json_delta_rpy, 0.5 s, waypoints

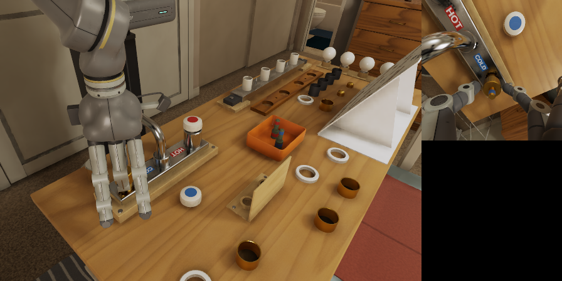R 561 -347 80, 0 0 -100, 87 -50 0, 43, tips 0 -35 176, 30 124 157, 0 32 178, -30 125 157. Base. Camera 956 -540 468, -53 61 -60, 73 68 4

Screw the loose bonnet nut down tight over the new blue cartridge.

{"arm": {"position": {"x": -0.1, "y": 0.0, "z": 0.5}, "rotation": {"roll": 0.0, "pitch": -0.1, "yaw": 56.0}, "grip": 0.22, "thumb": {"thumb_x": 0.0, "thumb_y": 5.2, "thumb_z": 0.0}, "index": {"index_x": 0.0, "index_y": -0.3, "index_z": 0.5}, "middle": {"middle_x": 0.0, "middle_y": -5.2, "middle_z": 0.0}, "ring": {"ring_x": 0.0, "ring_y": -0.5, "ring_z": 0.3}}}
